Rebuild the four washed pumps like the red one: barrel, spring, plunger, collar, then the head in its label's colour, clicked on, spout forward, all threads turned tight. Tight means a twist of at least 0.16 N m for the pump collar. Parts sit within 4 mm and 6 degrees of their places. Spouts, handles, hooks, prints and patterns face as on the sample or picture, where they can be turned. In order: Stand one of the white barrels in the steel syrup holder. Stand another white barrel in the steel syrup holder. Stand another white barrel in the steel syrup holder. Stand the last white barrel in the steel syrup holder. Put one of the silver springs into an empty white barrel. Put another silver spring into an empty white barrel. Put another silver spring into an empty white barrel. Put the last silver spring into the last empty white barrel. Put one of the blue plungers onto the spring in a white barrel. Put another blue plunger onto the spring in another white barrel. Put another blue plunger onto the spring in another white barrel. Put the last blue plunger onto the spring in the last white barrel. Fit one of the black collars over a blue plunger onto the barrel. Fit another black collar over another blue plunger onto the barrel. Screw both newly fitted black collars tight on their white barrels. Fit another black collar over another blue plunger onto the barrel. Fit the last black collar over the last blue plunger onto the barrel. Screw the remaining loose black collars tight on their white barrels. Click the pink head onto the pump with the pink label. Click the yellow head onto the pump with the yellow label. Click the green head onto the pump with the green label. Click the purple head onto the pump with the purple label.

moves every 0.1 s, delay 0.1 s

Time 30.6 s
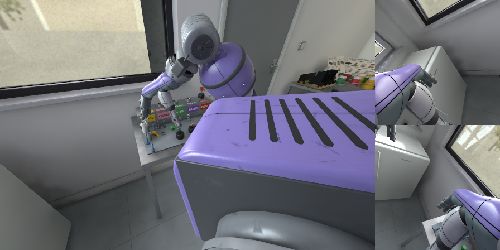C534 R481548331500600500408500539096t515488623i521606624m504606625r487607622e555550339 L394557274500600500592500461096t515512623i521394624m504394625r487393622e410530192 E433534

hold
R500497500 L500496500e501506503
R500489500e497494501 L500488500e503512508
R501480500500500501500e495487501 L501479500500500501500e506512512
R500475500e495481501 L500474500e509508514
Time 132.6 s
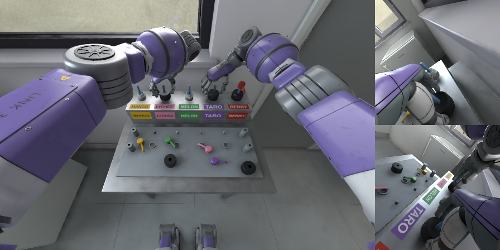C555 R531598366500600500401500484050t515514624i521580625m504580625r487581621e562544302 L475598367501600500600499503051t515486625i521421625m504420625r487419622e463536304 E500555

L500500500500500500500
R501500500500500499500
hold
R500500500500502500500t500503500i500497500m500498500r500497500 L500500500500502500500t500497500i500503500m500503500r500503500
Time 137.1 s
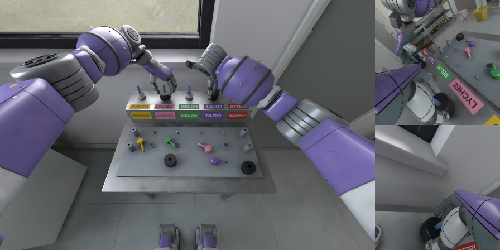C555 R531598367501600500534500594053t515512624i522580626m503580626r487578621e577560292 L475598366501600500402501518040t518481624i521426626m504425625r487429622e440539304 E500555

R499501500500472501500t500501500
R499500500500483501500m500499500
R500501500500491500500
R501500501
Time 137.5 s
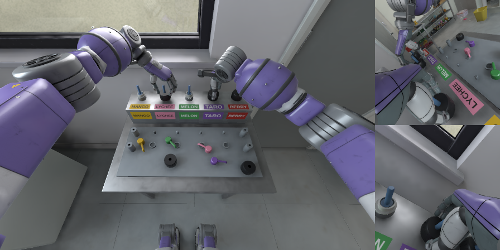C555 R530599366500600500507500600052t515513624i522580626m503580626r487580621e583559289 L475598366501600500402501518040t518481624i521426626m504425625r487429622e441539304 E500555

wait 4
R500501501
hold
hold
R500501501
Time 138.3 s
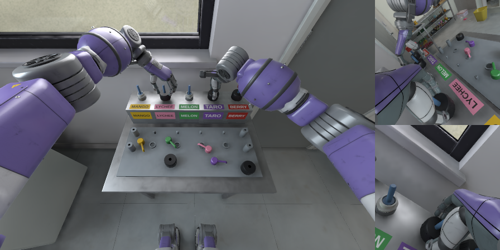C555 R530599367501600500505500600051t515513624i522580626m504580626r487580621e583559289 L475598366501600500402501518040t518481624i521426626m504425625r487429622e441539304 E500555

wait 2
R500500501499507501500t500505500i499495500m500495500r500496500
R500500501499515501500r500495500
R499500501500524500500t500505500i500495500m500495500r500495500e484501508
R500501502500531499500t500501500i500499500m500499500r500494500
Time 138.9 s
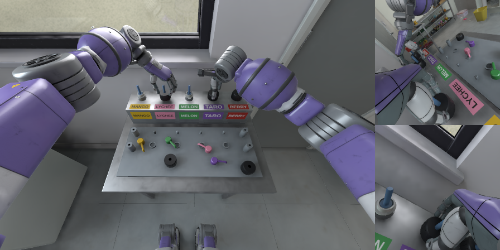C555 R530599367500600500519501598045t515516625i521577626m504576626r487576621e579560291 L475598366501600500402501518040t518481624i521426626m504425625r487429622e440539304 E500555

R500501502500535499500t501508499i500495499m501497499
R500501501500536500500t502516497i499491498m501494498
R500500501500533500500t503521496i499489498m500493498
R500500501500528500500t505520496
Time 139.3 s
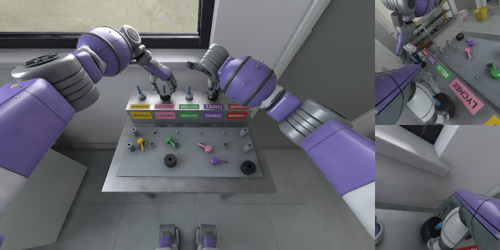C555 R530599367500600500563500578043t512518624i521575625m504576625r487571621e567560295 L475597366501600500402501518040t518481624i521426626m504425625r487429622e440539304 E500555

R501500501500519499500t507521496i499488498m500492498r500498500
R501500500500512499500t509520496
Rt511520496m500491498
hold
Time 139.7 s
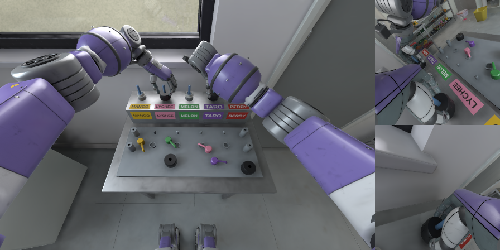C555 R530599367500600500579500561042t510518624i522575625m504576625r487569621e561560296 L475597366501600500402501518040t518481624i521426626m504425625r487429622e440539304 E500555

hold
Rt506510499i499494499m500496499 Lt497497500i500501500m500501500
Rt499500500i500499500m501500500 Lt501500500i500500501m500501500
Rt500499500i500501500m500501500r500501500 Lt500501500i500499500m500499500r500499500
R500500501t500499500i500502500m500502500r500502500 Lt499502500i500498500m500498500r500498500
Rt501499500i500503500m500503500r500503500 Lt498502500i500498499m500497500r500497500
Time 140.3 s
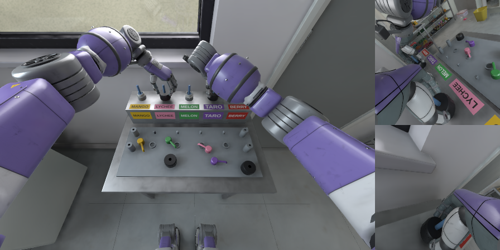C555 R531598367500600500579500561045t509516624i523576625m505577626r487570621e561560296 L475598366501600500402501518043t519483624i521425626m504425625r487429622e440539304 E500555

Rt501498500i500503500m500503500r500504500 Lt499502500i500497500m500497500r500496500
Rt503493500i499506500m500506500r500512500 Lt498507500i500493500m500493500r500489500
Rt505493500m500504500r500511500 Lt497507500r500490500
Rt504497500 Lt497504500
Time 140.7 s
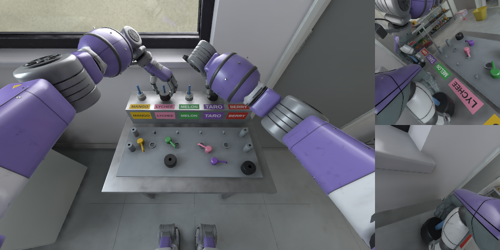C555 R530598367500600500580500561057t512510624i522582625m504583626r487581621e561560296 L475598366500600500402500518056t517489624i521418626m504418625r487418622e441539304 E500555

Rt503500500i499501500
R500499500 L499498500
R500495500 L499494500t500499500
R500489500e502492503 L500487500
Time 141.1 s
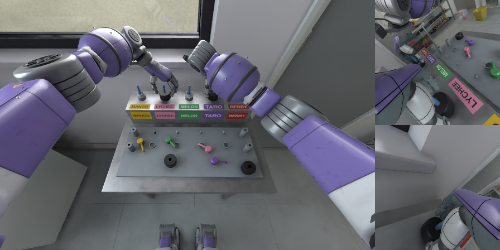C555 R530598367500600500580500561058t514510624i521583625m504583625r487583621e561559296 L475598366500600500402500518059t515490624i521417626m504417625r487416622e440539303 E500555

R500482500e503489505 L501480500
R500475499 L500471499500499500500
R500468498 L500464497500498500500
R502470494500497500500 L501468492500493500500
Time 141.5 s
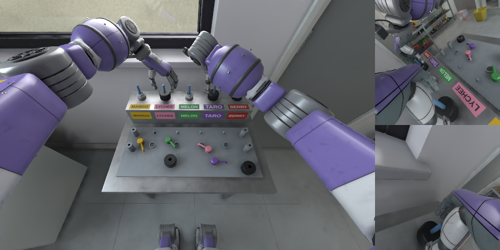C555 R530590367500600500580500561058t514510624i521583625m504583625r487583621e562555298 L475588366500600500401500517058t515490624i521417626m504417625r487416622e434534303 E500555

R505483488500494500500 L502487483500487500500
R508496482499491500500 L502503475500483500500
R508500479499490500500 L503509472500481499500e452503477
R511505471500484500500 L505510469500476499500
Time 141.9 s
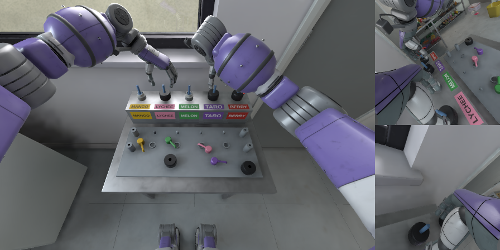C555 R533583361500600500573500568058t514510624i521583625m505583625r487583621e570556296 L475584359499600500400499499058t515490624i521417626m504417625r487416622e415534296 E500555

R515511463500478500500 L505514465499470500500
R517516457499474500500e553512467 L506516464499467500500
R517516457499472501500e554506463 L506515465500467499500
R517518458499470501500e554501458 L506515466500466499500
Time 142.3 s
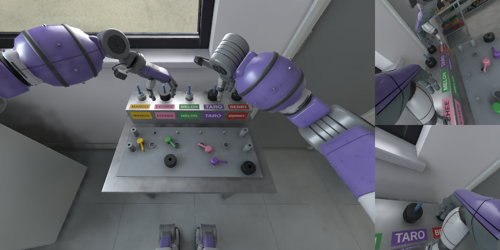C555 R538588346501600500549500587058t515510624i521583625m505583625r487583621e591560283 L477589345498600500410499457058t515490624i521417626m504416625r487416622e400532286 E500555

R515517460500469500500 L506514468499467499500
R515517460500469500500 L506514470500466499500
R515517461499469500500 L505515471500466499500
R516518461499469501500 L505515471500465499500
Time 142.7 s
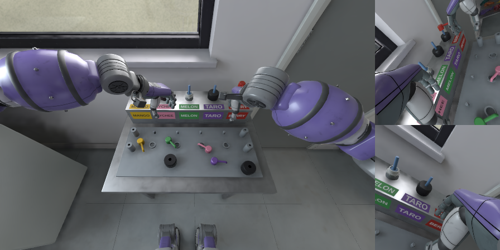C555 R545595329501600500507500600058t515510624i521583625m505583625r487583621e610557264 L479595332499600500439499421058t515490624i521417626m504416625r487416622e397535282 E500555

R516518461499469501500 L504515471500465500500
R516519460499470501500 L505515471500465500500e518523510
R516519460500470500500 L505516470500465500500e524525513
R517519459500471501500 L505517468500465500500e530529514
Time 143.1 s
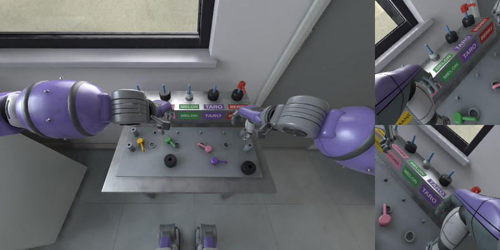C555 R551603313500600500464500593058t515510624i521583625m505583625r487583621e622544245 L481602320501600500484500401058t515490624i521417626m504416625r487416622e403545285 E500555

R516519461499474501500 L504518467500467501500e533533512
R515517464499477500500 L504518467500469501500e535535509
R513515469500482500500 L505517469500472501500e533533505
R510511475500487500500 L504515473499478501500e529522505
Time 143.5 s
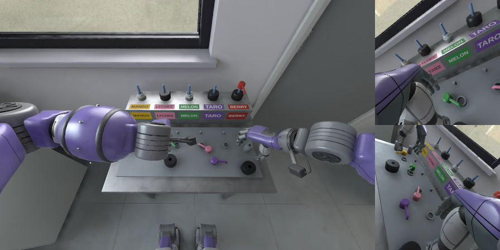C555 R557609297500600500433500574058t515510624i521583625m505583625r487583621e626532234 L483608306501600501529500404058t515490624i521417626m504416625r487416622e416559288 E500555

R508508481500490500500 L504512478499484501500e526498515
R505506488499494500500 L502508485499490501500e519485518
R504504493499497500500 L501503492500494501500e513486513
R502501496 L500501496e506493506
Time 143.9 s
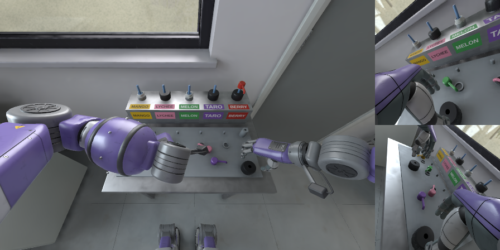C555 R560613290500600500424500566058t515510624i521583625m505583625r487583621e627528231 L484612298500600500548500412058t515490624i521417626m504416625r487416622e424557293 E500555

L500501498499499500500
hold
hold
R500506501 L500506501
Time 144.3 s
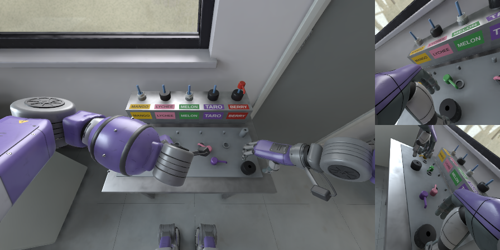C555 R560613289500600500424501565058t515510624i521583625m505583625r487583621e627527231 L484613297500600500549500413058t515490624i521417626m504416625r487416622e425556294 E500555

R499513501500499501500 L501512501
R499521500 L501520501
R500525500500500500500 L500524500
R500523500 L500523500e502508497
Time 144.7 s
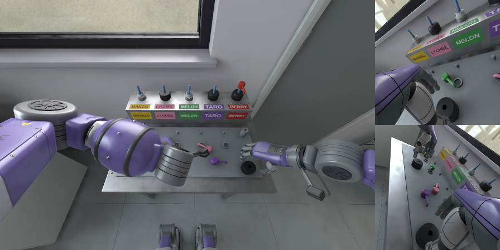C555 R560619289499600500424500564058t515510624i521583625m505583625r487583621e626532233 L484619298500600500549500413058t515490624i521417626m504416625r487416622e425560292 E500555

R500517500 L500518500
R501511500 L500511500
R500508500 L500508499
hold
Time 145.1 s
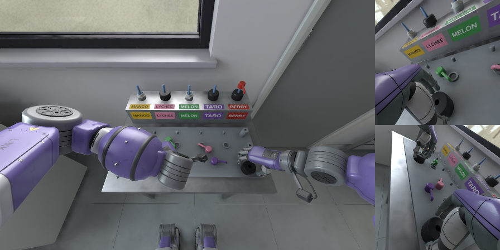C555 R560625289500600500424500565058t515510624i521583625m505583625r487583621e626536234 L484625298500600500549500413058t515490624i521417626m504416625r487416622e425561291 E500555

hold
R500500500
hold
Rt500504500i500497500m499497500r500497500 Lt500497500i500502500m500503500r500503500
Rt500506500i500495500m499495500r500495500 Lt500495500i500505500m500505500r500505500
